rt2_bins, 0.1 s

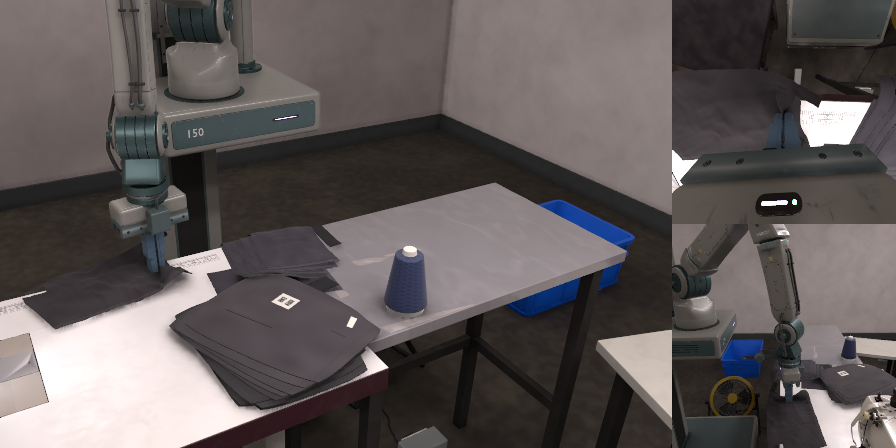R 398 -233 701, 0 1 -100, -10 99 1, 2. Camera 1339 -486 1264, -75 48 -46, 53 85 3

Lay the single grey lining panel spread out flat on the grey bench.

0 128 129 142 128 128 128 255
